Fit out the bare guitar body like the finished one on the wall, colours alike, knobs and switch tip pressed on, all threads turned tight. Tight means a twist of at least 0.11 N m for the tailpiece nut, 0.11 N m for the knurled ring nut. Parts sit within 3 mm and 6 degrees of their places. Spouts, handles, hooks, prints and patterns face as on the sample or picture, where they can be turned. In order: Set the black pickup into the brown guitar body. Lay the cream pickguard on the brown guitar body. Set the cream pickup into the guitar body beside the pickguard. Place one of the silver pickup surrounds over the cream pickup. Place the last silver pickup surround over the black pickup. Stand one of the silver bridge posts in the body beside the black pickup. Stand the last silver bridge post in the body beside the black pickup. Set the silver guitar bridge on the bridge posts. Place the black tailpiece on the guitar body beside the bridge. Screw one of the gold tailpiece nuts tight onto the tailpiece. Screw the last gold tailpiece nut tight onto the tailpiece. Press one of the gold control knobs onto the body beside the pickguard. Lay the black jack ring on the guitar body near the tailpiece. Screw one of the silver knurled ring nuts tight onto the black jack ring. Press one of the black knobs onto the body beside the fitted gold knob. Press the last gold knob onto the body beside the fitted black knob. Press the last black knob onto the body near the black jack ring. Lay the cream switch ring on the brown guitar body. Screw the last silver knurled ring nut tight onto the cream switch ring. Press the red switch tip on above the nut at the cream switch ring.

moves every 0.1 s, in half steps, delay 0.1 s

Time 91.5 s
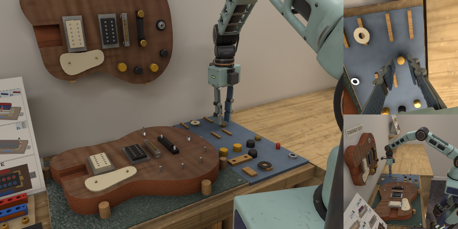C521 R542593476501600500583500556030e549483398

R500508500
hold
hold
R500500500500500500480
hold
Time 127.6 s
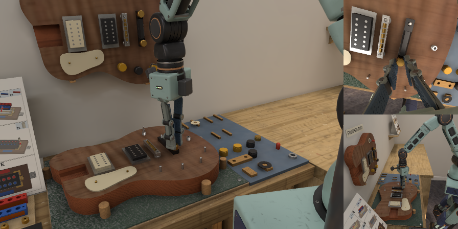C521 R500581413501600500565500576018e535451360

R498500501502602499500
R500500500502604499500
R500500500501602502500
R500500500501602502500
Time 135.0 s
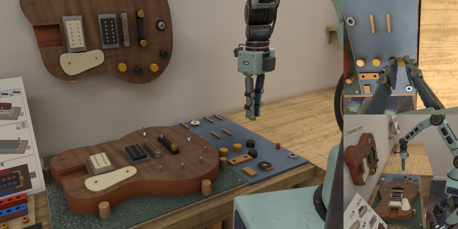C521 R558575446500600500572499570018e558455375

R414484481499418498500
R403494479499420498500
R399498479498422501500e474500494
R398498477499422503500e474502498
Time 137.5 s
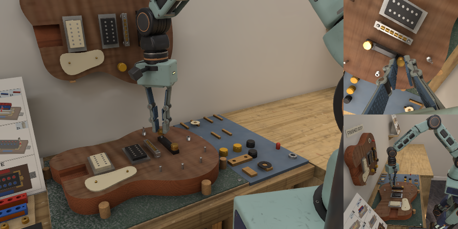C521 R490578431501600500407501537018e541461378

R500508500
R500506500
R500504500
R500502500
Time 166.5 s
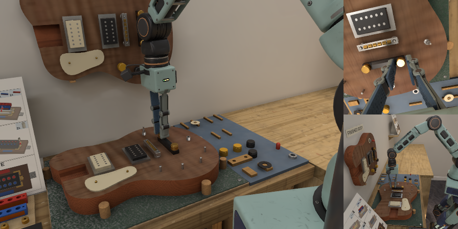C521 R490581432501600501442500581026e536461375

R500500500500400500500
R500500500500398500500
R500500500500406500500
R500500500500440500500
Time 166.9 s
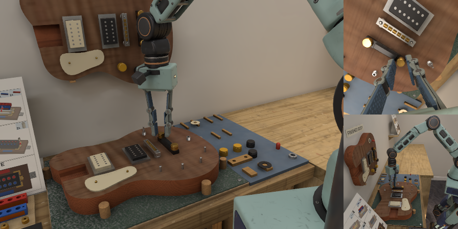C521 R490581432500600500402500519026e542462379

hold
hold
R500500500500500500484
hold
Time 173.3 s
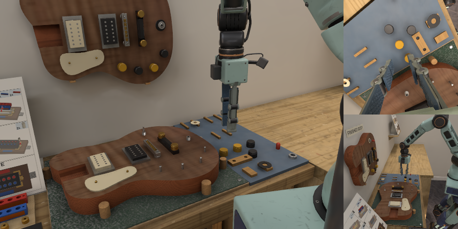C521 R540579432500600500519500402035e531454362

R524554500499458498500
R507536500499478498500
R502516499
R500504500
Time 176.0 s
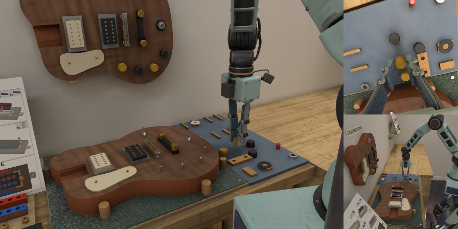C521 R545588432500600500544500410024e536456369

R445434458
R427460443
R419486437
R416496436
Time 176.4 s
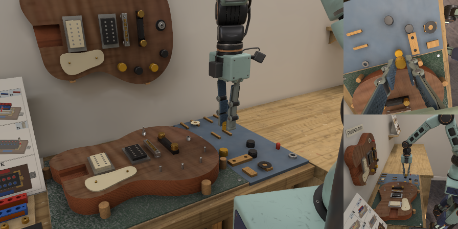C521 R533574423500600501544501410024e536448354

R413498436
R415500435e481494457
R415502435
R416502436
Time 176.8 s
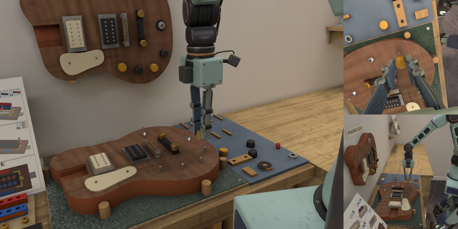C521 R515573409500600501544500410024e533446344

R416504436
R424506441
R436510452
R459516468
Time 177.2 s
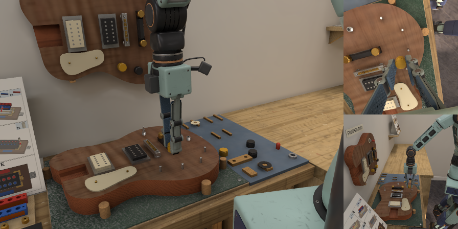C521 R497574395501600501544500410024e529446337

R481520486
R496518498
R500514500
R500508500
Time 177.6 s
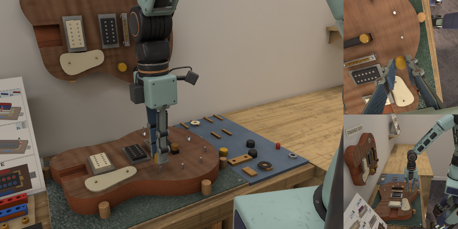C521 R491578391500600500544500410024e525447337

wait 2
R500500500
hold
R500502500
R500506500
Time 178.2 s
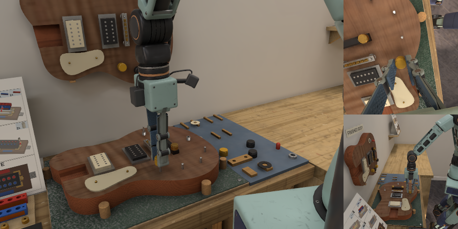C521 R491579391500600500544500410024e525448337

R500508500
R500508500
R500508500
R500510500
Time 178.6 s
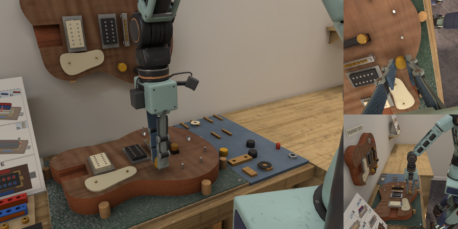C521 R491580391500600500544500410024e524448338

R500514500
R500520500
R500520500
R500520500
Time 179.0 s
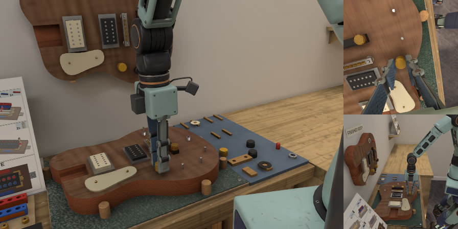C521 R491583391500600500544500410024e522449339

R500520500
R500524500
R500524500
hold
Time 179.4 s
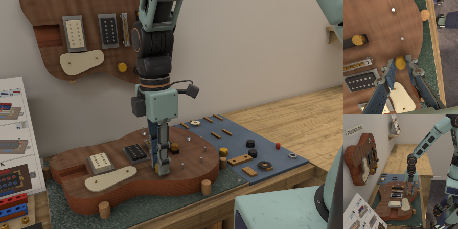C521 R491585391500600500544501410024e521450340

hold
hold
R500512500
R500506500
R500502500
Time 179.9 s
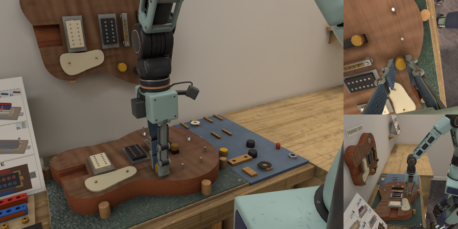C521 R491585391500600500544500410024e521450340

R500498500
hold
hold
R500498500500500500511
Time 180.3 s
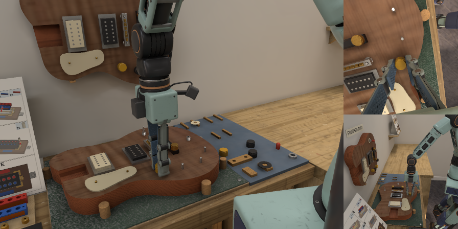C521 R491585391500600500544500410024e521450340

hold
hold
hold
R500492500
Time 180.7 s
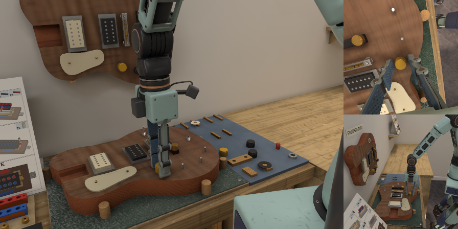C521 R491585391500600500544500410035e521450339

R500478500
R512468504500486500509
R534464508500462500500
R561470515500450500500
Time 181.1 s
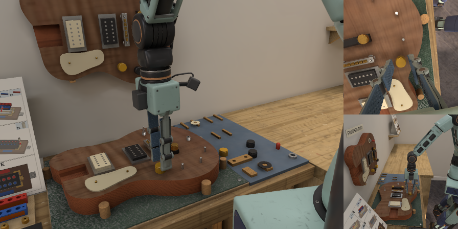C521 R493580392500600500552501414040e524448338

R584484520499452498500
R599494525499454498500
R602500525500450500500
R604500526502444499500
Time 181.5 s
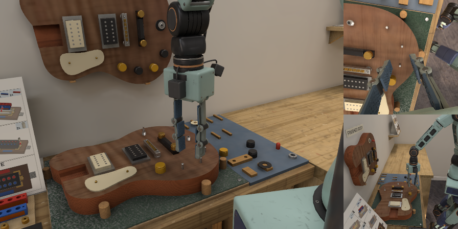C521 R512576396499600500579500439044e536444340

R604500526501442497500
R602502525501446497500
R603504527501448497500
R600512526501448497500
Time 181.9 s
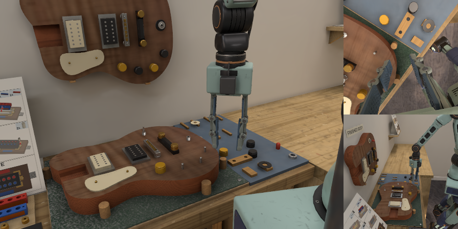C521 R535576402499600500597501477044e546442343

R597522526501442497500
R585536522501436497500
R566550518501430497500
R540552509501442497500e502522552
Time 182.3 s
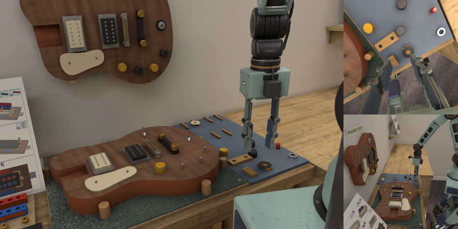C521 R554583407500600500598500522044e551443351

R515540504500464500500e496516537
R503524501500482500500e497510521
R501510502502494499500
hold
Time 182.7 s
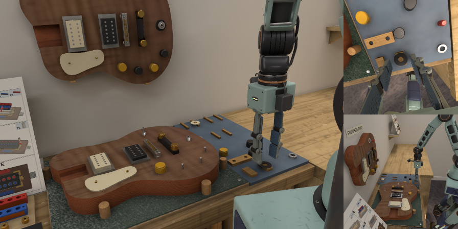C521 R558590408500600499589500545044e551447360

hold
hold
R500510500
R499520498
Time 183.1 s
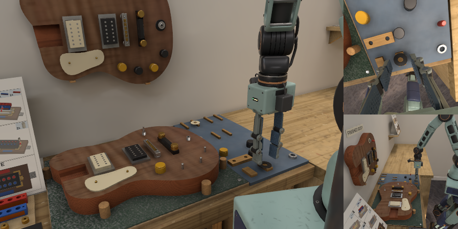C521 R558591408500600500589500545044e551447360

R500522500
R500516500
R500508500
hold
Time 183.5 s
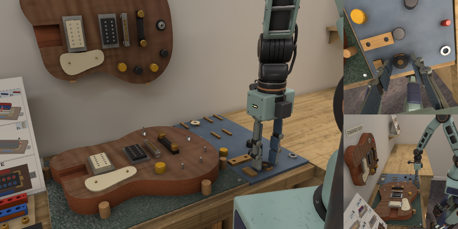C521 R558595408500600500589500545044e551449363

hold
R500500500500500500485
hold
hold
hold
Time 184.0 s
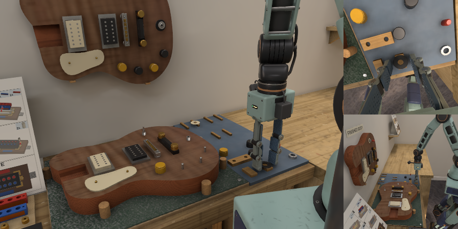C521 R558595408500600500589500545038e551449363

hold
hold
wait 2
R500488500
R498472501
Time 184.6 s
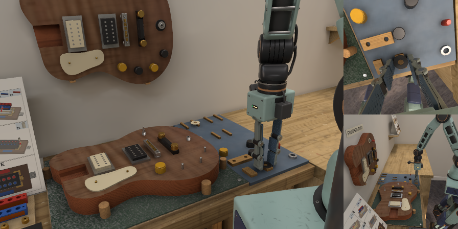C521 R558594408500600500589500545033e551449363

R494448502
R486432507
R460436520
R435452532
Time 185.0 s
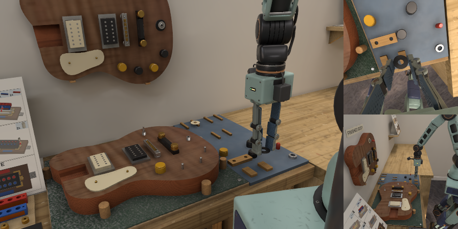C521 R555582409500600500589500545033e552445355

R419474538
R414492541
R411500543
R408502543
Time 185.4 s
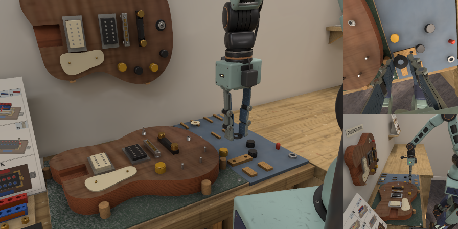C521 R538577417501600500589499545033e546445354

R410502542
R414502541
R419506538
R425510536
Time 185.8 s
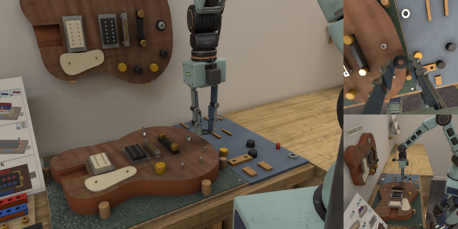C521 R518578427501600500589499545033e537451361

R452516523
R476518511
R492512503
hold
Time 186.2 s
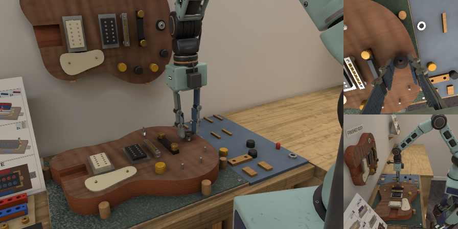C521 R509581431501600500589499545033e531456365

hold
hold
hold
R501504502
R501506502
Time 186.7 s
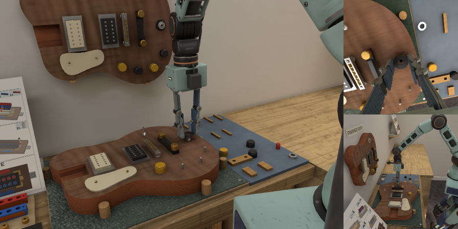C521 R509581431501600500589499545033e531456366

R500508500
R500508500e492502498
R500508500
R500508500
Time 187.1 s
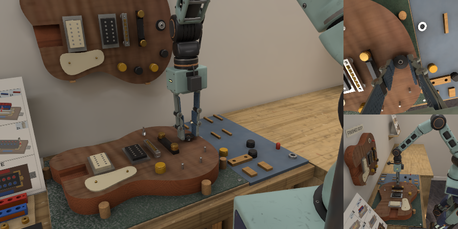C521 R509583431501600500589499545033e530457366

R502510499
R502510499
R500506500
hold
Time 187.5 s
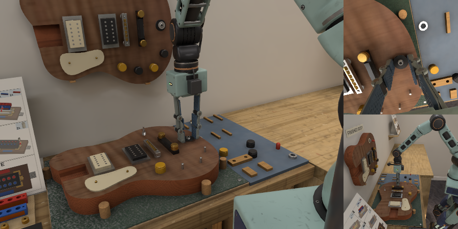C521 R510585431501600500589499545033e529458367

hold
R500500500500500500511
hold
hold
hold
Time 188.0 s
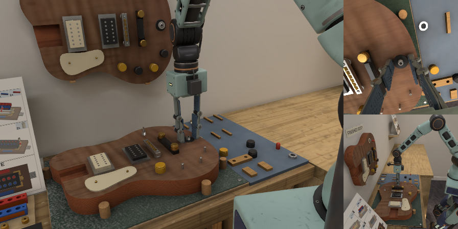C521 R509585431501600500589499545040e529458367

R500498500
R500486500
R506472501500500500488
R531464496500498500500
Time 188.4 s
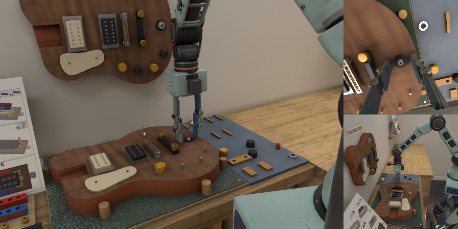C521 R509584431501600500589499545044e529458366

R561464490500496500500
R585474486500496500500
R597490483500496500500
R602498484500496500500
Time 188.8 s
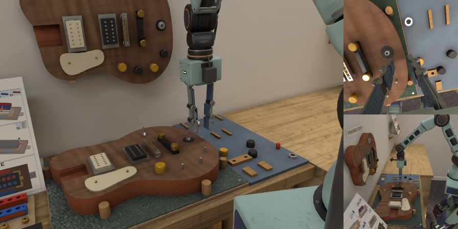C521 R521577429501600500588499547032e537452362

R604500483500496500500
R604500483499496498500
R602500484499496498500
R604502483499496498500
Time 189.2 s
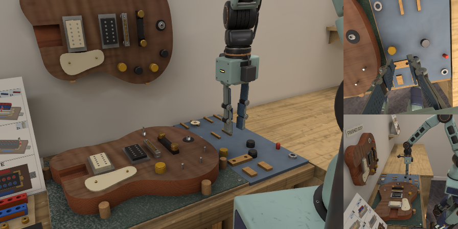C521 R544577425500600501587500550032e547448360

R603508481499496498500
R601516485499496498500
R596526485500496500500
R582546486500494500500e522516533
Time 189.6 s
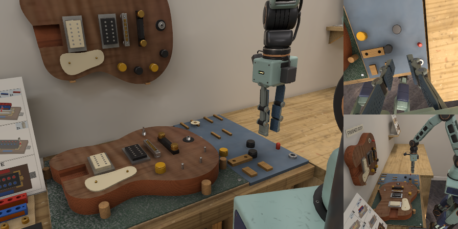C521 R567578422500600500585500552032e556446360

R563558489499494498500e516524545
R535554495
R513538498501498497500
R502518499
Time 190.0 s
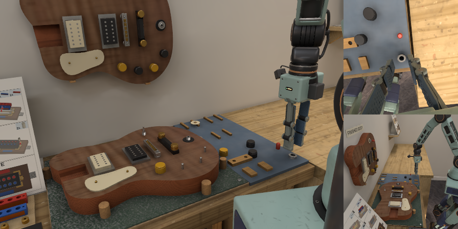C521 R580589419500600499583501555032e561451368

R498504501
R500500500500500500500
hold
R500502500
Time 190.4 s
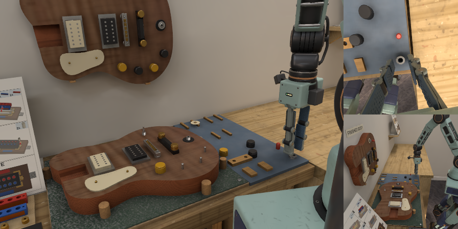C521 R581592419500600500583500556032e561452370

R498510501
R500518500
R500520500
R499518498
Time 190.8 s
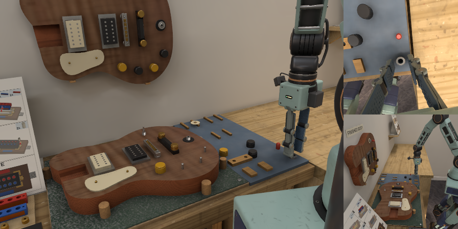C521 R581594419500600500583500556032e561453371

R499510498
hold
hold
R501500502500500500480
